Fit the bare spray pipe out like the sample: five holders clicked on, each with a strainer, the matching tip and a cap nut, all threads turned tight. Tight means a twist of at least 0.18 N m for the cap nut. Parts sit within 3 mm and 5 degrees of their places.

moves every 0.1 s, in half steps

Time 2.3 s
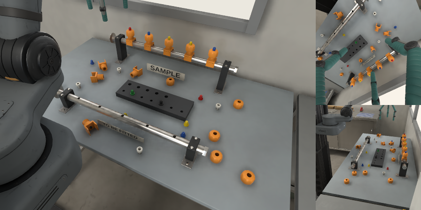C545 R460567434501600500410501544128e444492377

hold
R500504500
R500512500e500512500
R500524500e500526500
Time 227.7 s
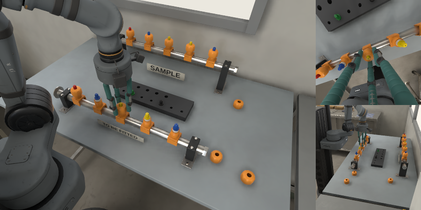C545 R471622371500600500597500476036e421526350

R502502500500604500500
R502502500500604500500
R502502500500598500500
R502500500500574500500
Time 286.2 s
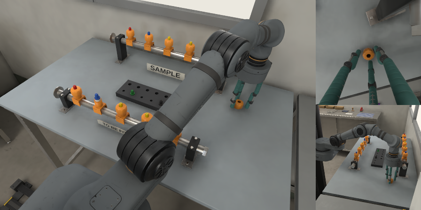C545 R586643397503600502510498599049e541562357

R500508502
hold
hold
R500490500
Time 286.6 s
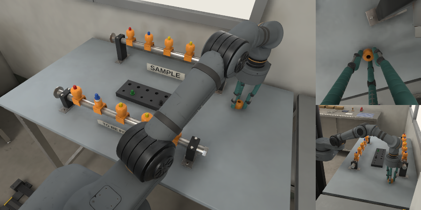C545 R586644398503600502510498599037e541563357

R500474500
R500448498
R496424499500496500500
R479414497500484500500
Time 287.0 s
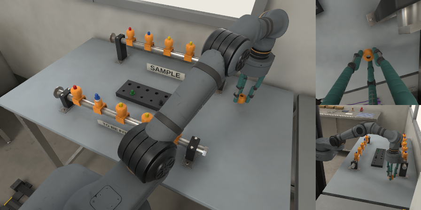C545 R586633398503600503509497600036e540560356

R461414496498470500500
R436420494498454500500
R418428490496440501500
R407438488496430501500
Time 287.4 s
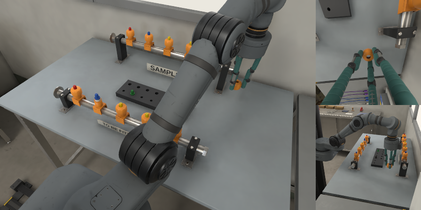C545 R573615396503600503476498597036e531548352

R401452489496426501500
R395470488496422501500
R389486487496418501500
R387496487496416501500
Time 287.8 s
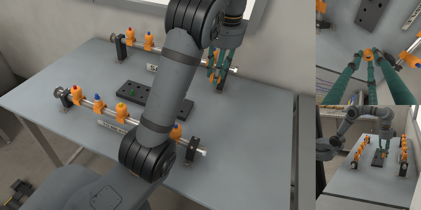C545 R551608394502600502426500567036e516536344

R387500487496414501500
R387502487496414501500
R389502489498416500500
R389500489498416500500
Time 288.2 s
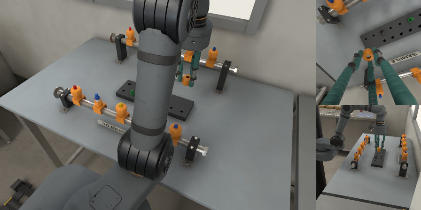C545 R526608392502600502400502507036e503530336

R389500487496416501500
R389500487496416501500
R389500489496416503500
R389500489498416502500
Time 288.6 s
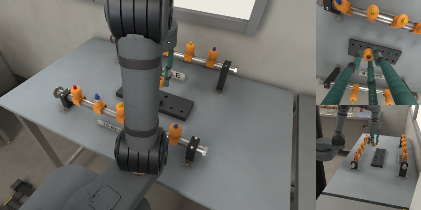C545 R501608389502600501417502445036e494527330

R391500488498416500500
R389500487498416500500
R389502487498416502500
R389500489498416502500
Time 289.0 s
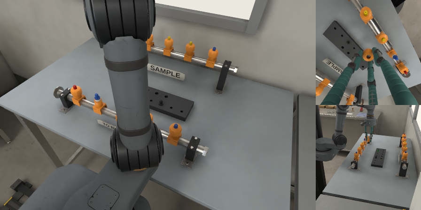C545 R477608387501600501467501405036e487527329

R393500488498418502500
R395500488498420502500
R401500489498424502500
R418500492500438502500
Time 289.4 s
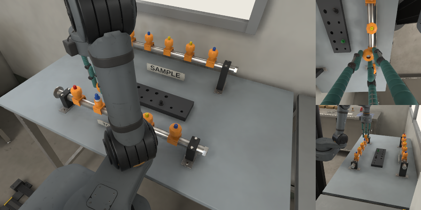C545 R453608384501600500529500404036e479527332

R439500495500454502500
R465500495500472502500
R484500498500488502500
R496500499500496500500
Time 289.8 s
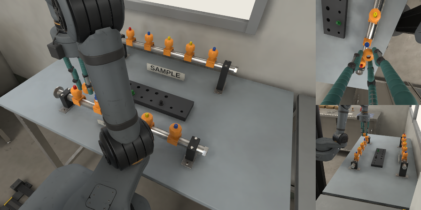C545 R444608383500600500551500414036e475527333

R500500500
hold
hold
hold
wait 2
